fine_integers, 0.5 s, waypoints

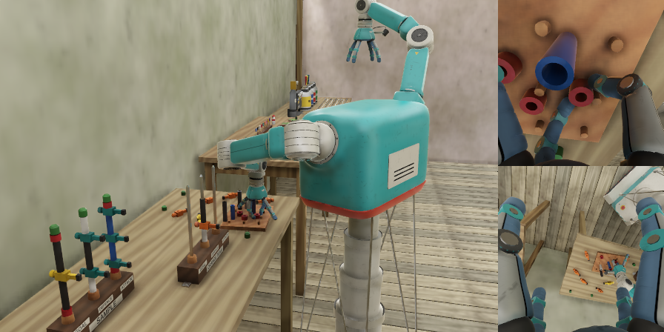R 316 -479 615, 0 0 -100, 0 100 0, 126, tips 0 -73 123, 72 0 123, 0 72 123, -72 0 123. L 466 22 30, 0 0 -100, 2 -100 0, 24, tips 0 19 123, 96 0 109, 0 -19 124, -96 0 109. Base. Camera -717 1253 728, 68 -68 -28, -71 -70 -2
31627,-47946,61516,7,-31400,-13,12610,0,-7256,12322,7239,0,12327,0,7237,12328,-7239,0,12327,46610,2241,2977,31413,255,-37,2448,0,1911,12315,9594,0,10855,0,-1877,12359,-9570,0,10908,0,0,0

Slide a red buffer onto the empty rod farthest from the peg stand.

31616,-47939,61521,7,-31402,-14,12610,0,-7253,12323,7235,0,12329,0,7235,12329,-7235,0,12329,46618,2250,2988,31415,258,-35,405,0,948,11898,9194,0,11204,0,-483,11695,-9270,0,11158,3,3,-6
